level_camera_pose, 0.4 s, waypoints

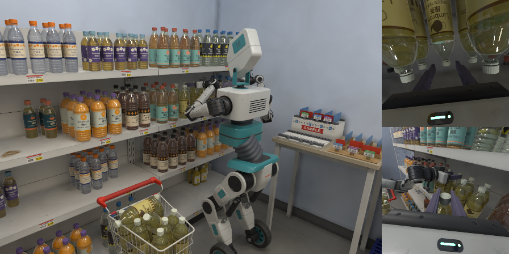R 267 268 2088, -98 19 -2, -2 1 100, 30. L 0 281 2147, -68 11 72, -73 0 -69, 66. Base. Camera 1423, 1 28 96, 100 -3 0
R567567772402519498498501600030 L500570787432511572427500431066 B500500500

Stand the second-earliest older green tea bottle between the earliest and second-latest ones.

R567567772402519498498501600000 L489571797432511572427500431066
